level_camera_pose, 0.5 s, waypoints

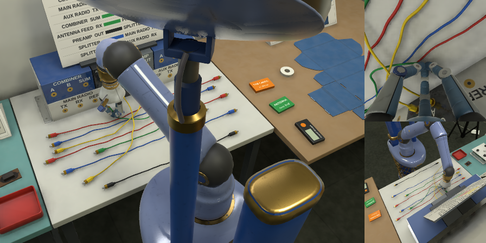R -234 1006 978, -2 100 3, -69 -3 72, 0, tips 0 -9 147, 5 3 149, -7 3 150. Base. Camera 1024, 1 73 68, 100 -2 0
R442751494498600503431497572000t500500500i500500500m500500500 B500500500

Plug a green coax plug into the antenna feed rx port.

R442752494499600503431497572029t500482499i513507496m489507497
